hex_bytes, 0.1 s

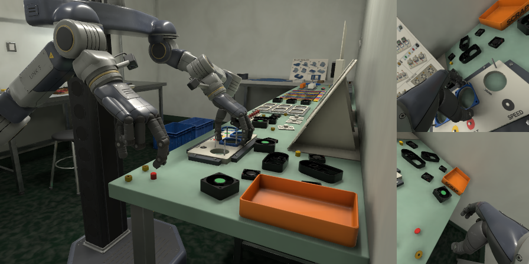R -107 177 488, 0 100 0, 88 0 -47, 71, tips 15 4 124, 24 90 125, 6 90 125, -10 40 66, -22 39 60. L 102 237 806, 1 100 0, -89 1 46, 62, tips 14 -8 124, 24 -85 125, 7 -85 125, -11 -43 56, -22 -42 51. Base. Camera 267, 0 26 97, 100 0 0

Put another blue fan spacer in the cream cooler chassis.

80080080080080080042680080080080080080080080080080080080080080080080080080080080080047180C80780080080080080080080080080881C7FF80180E800800800
